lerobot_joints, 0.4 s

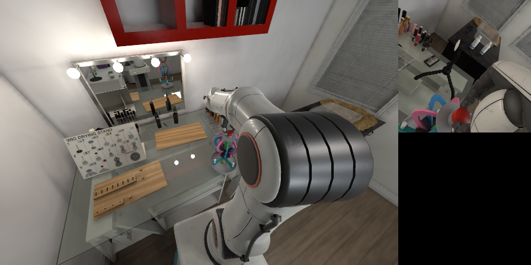R joints 15 -5 121 -60 64 73, 487 -234 340, 2 -1 -100, 14 -99 1, 13, tips 22 44 176, 22 91 178, 10 64 89, -14 61 80, -31 59 73. Torso joints 557. Base. Camera 18 128 872, 68 -25 -69, -34 -94 0
{"j1.pos": 15.1, "j2.pos": -4.5, "j3.pos": 121.0, "j4.pos": -60.2, "j5.pos": 64.0, "j6.pos": 72.9, "grip.pos": 9, "thumb_x.pos": 22.1, "thumb_y.pos": 43.5, "thumb_z.pos": 176.2, "index_x.pos": 22.0, "index_y.pos": 91.2, "index_z.pos": 177.8, "middle_x.pos": 9.6, "middle_y.pos": 63.7, "middle_z.pos": 88.9, "ring_x.pos": -14.3, "ring_y.pos": 60.5, "ring_z.pos": 79.5, "little_x.pos": -31.0, "little_y.pos": 59.0, "little_z.pos": 72.6, "t1.pos": 557.3, "forward.pos": 0.0, "left.pos": 0.0, "turn_left.pos": 0.0}

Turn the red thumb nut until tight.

{"j1.pos": 12.5, "j2.pos": 6.0, "j3.pos": 109.3, "j4.pos": -64.7, "j5.pos": 88.9, "j6.pos": 86.8, "grip.pos": 0, "thumb_x.pos": 21.5, "thumb_y.pos": 56.1, "thumb_z.pos": 173.0, "index_x.pos": 23.3, "index_y.pos": 78.9, "index_z.pos": 174.3, "middle_x.pos": 9.6, "middle_y.pos": 63.8, "middle_z.pos": 88.8, "ring_x.pos": -14.8, "ring_y.pos": 60.4, "ring_z.pos": 79.3, "little_x.pos": -30.3, "little_y.pos": 58.9, "little_z.pos": 72.8, "t1.pos": 557.4, "forward.pos": 0.0, "left.pos": -0.1, "turn_left.pos": 0.0}
